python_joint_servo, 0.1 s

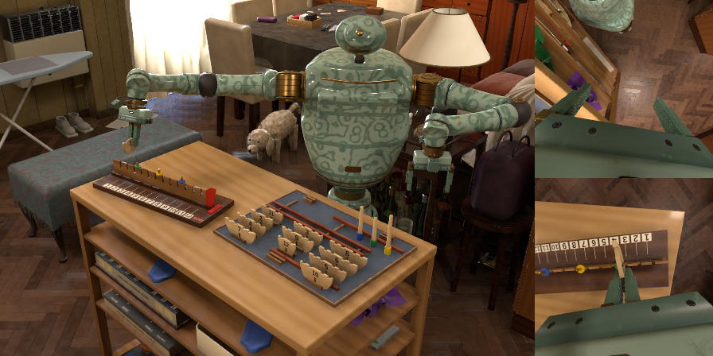R joints 121 105 -92 68 -132 108 -52, 289 -766 174, 28 -10 -95, -35 -94 -1, 6. L joints 97 60 -93 132 121 -106 105, 371 234 95, 0 0 -100, 0 100 0, 110. Torso joints 303. Base. Camera 2096 -95 1016, -88 -10 -47, -11 99 -1
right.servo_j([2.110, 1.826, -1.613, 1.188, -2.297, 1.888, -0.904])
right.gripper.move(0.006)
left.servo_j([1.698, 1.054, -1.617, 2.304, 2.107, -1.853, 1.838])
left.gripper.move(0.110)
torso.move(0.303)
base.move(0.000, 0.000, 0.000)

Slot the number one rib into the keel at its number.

right.servo_j([2.078, 1.798, -1.573, 1.012, -2.312, 1.863, -0.961])
right.gripper.move(0.000)
